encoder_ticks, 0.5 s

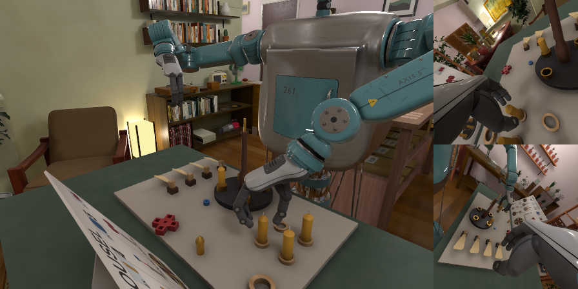R joints 59 73 -36 121 103 -75 -22, 407 -268 230, 0 0 -100, 42 91 0, 35, tips 15 22 124, 21 72 125, 4 72 125. L joints 112 41 -131 108 66 -23 37, 503 147 72, -1 0 -100, -70 71 0, 36, tips 15 -21 124, 24 -72 125, 6 -73 126. Torso joints 299. Base. Camera 842 392 382, -63 -69 -36, -74 68 -2
2720,2880,1641,3419,3223,1191,1796,35,15,22,124,21,72,125,4,72,125,3325,2520,552,3273,2803,1787,2468,36,15,-21,124,24,-72,125,6,-73,126,299,0,0,2048

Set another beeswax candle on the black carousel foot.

2721,2879,1641,3419,3223,1190,1796,35,15,21,125,21,71,126,4,72,125,3282,2535,596,3266,2792,1764,2449,36,15,-21,124,24,-73,125,6,-73,125,298,0,0,2048
